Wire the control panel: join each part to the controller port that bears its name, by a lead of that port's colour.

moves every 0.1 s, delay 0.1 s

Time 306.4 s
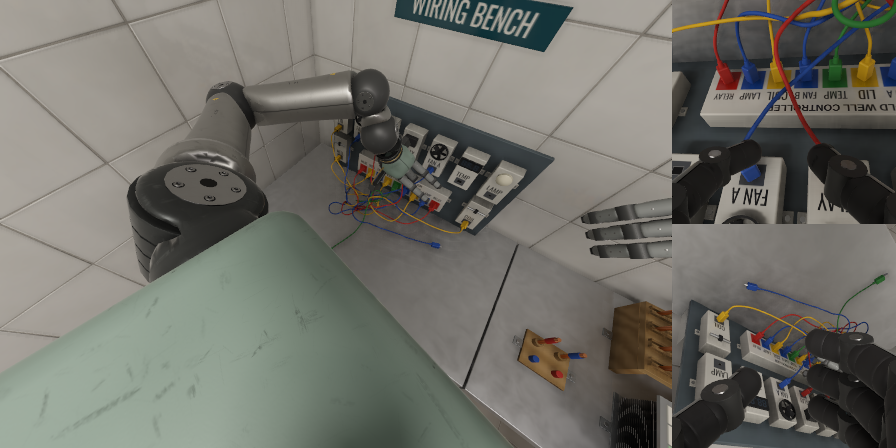C558 R597569288475589538404482479027t500477645i523521646m500521646r477521646e616507183 L551622361546582533438503579027t500524645i523399631m500479647r477397629e449567360

L528514457502507500500e541494506
L527519459502507500500e540499503
L524526463501507500500e535510498
L521533467501506500500
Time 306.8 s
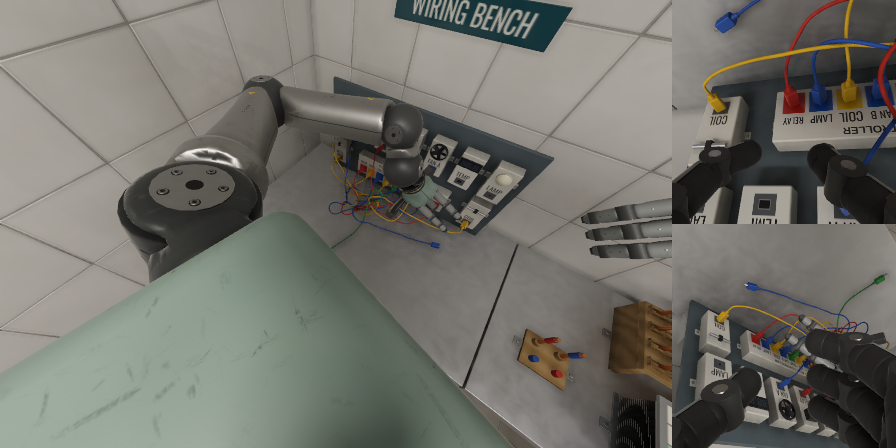C558 R597570288475589538404482479027t500477645i523521646m500521646r477521646e616507184 L563630344549581530447501585027t500524645i523399630m500479647r477397629e465567362

L516539473501505500500
L512544478501505499500e506533490
L509547483501504499500
L508548487500503499500
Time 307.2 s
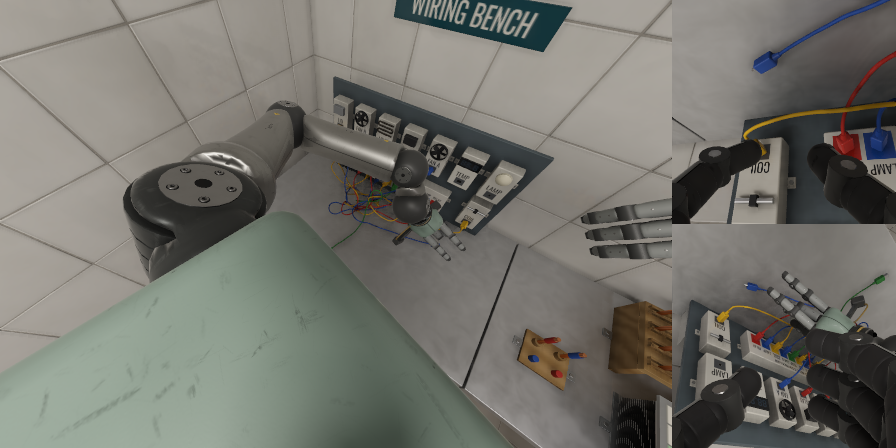C558 R597569288475589538404482479027t500477645i523521646m500521646r477521646e616507183 L569646335551581528452500588027t500524645i523399630m500479647r477397629e470577359

L509546493500502499500
L509543498500502499500
L507533502
L505523504
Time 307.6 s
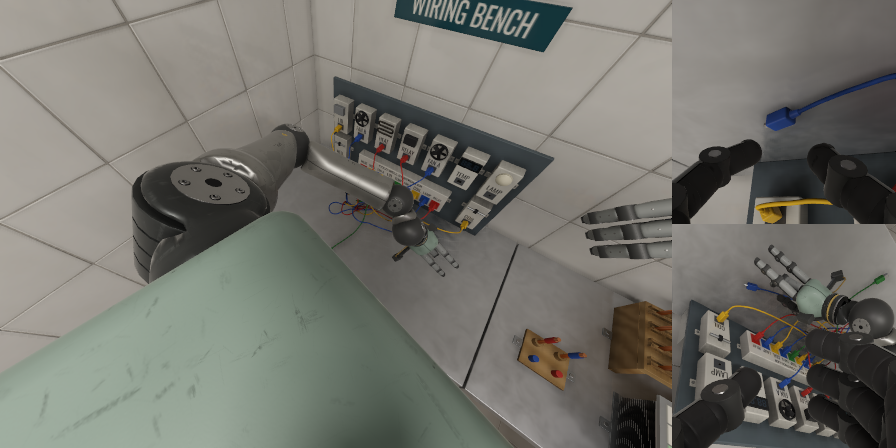C558 R597569288475589538404482479027t500477645i523521646m500521646r477521646e616507183 L573666332552581527455500589027t500524645i523399630m500479647r477397629e470587355

L503510503
hold
hold
hold
